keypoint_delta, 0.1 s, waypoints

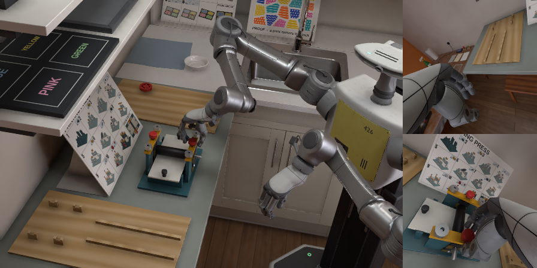R 33 1085 1404, 0 100 0, -88 0 48, 35, tips 14 25 134, 26 76 135, 7 76 135, -11 45 68. L 273 1052 1062, 0 100 1, 84 0 54, 30, tips 15 -28 134, 25 -74 135, 7 -73 135, -11 -74 131. Base. Camera 1235, 4 60 80, 100 -6 0

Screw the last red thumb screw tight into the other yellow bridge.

R500501500497499505503499497t500500500i500499500m500500500r500499503 L500500500503500502496500498t500500500i499499500m500501500r500500500 B500500500
